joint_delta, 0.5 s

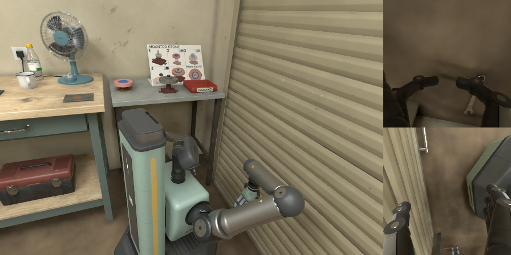R joints -29 142 56 131 -65 40 8, 383 -176 426, -1 0 -100, -99 16 1, 126, tips 0 -75 145, 23 74 147, 0 74 147, -23 74 147. L joints 98 72 -123 81 -66 6 13, 462 566 124, -1 1 -100, -5 100 1, 26, tips 0 23 129, 23 -103 129, 0 -21 130, -23 -102 129. Torso joints 31. Base. Camera -348 -683 1326, 49 74 -46, 85 -53 6

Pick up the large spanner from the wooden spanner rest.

Rr500500500 L501500500500499500500499t500499500i500500500m500500500r500501501 B546618489
